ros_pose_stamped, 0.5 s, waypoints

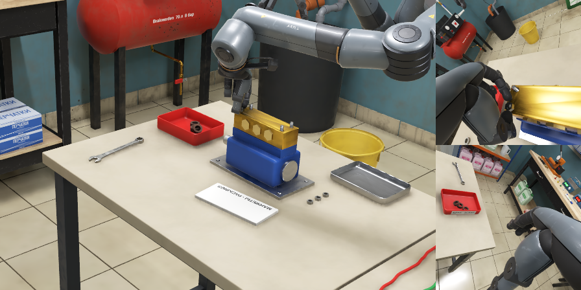R 480 -174 263, 0 0 -100, 100 0 0, 96, tips 17 -13 122, 29 106 123, 6 107 125, -18 107 121. L 591 184 143, -1 0 -100, 10 100 0, 6, tips 14 -30 107, 25 -61 109, 6 -44 69, -13 -40 61. Base. Camera 634 1745 787, 0 -90 -43, -100 -3 5
right_pose: {position: {x: 0.4798, y: -0.1743, z: 0.2631}, orientation: {x: 0.707, y: 0.707, z: 0.000, w: 0.000}}
right_gripper: {position: 0.0960}
right_thumb: {thumb_x: 0.0169, thumb_y: -0.0127, thumb_z: 0.1219}
right_index: {index_x: 0.0291, index_y: 0.1060, index_z: 0.1235}
right_middle: {middle_x: 0.0056, middle_y: 0.1070, middle_z: 0.1246}
right_ring: {ring_x: -0.0180, ring_y: 0.1068, ring_z: 0.1211}
left_pose: {position: {x: 0.5913, y: 0.1836, z: 0.1433}, orientation: {x: -0.048, y: -0.999, z: 0.002, w: 0.004}}
left_gripper: {position: 0.0057}
left_thumb: {thumb_x: 0.0144, thumb_y: -0.0301, thumb_z: 0.1069}
left_index: {index_x: 0.0252, index_y: -0.0607, index_z: 0.1089}
left_middle: {middle_x: 0.0056, middle_y: -0.0439, middle_z: 0.0692}
left_ring: {ring_x: -0.0132, ring_y: -0.0401, ring_z: 0.0610}
base: {forward: 0.0000, left: 0.0000, turn_left: 0.000}

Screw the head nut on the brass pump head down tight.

right_pose: {position: {x: 0.4799, y: -0.1745, z: 0.2629}, orientation: {x: 0.707, y: 0.707, z: 0.000, w: 0.000}}
left_pose: {position: {x: 0.5921, y: 0.1838, z: 0.1438}, orientation: {x: 0.026, y: -1.000, z: 0.002, w: 0.005}}
left_gripper: {position: 0.0085}
left_thumb: {thumb_x: 0.0173, thumb_y: -0.0291, thumb_z: 0.1079}
left_index: {index_x: 0.0260, index_y: -0.0635, index_z: 0.1089}
left_middle: {middle_x: 0.0056, middle_y: -0.0439, middle_z: 0.0746}
left_ring: {ring_x: -0.0132, ring_y: -0.0400, ring_z: 0.0664}
base: {forward: 0.0000, left: 0.0001, turn_left: 0.000}
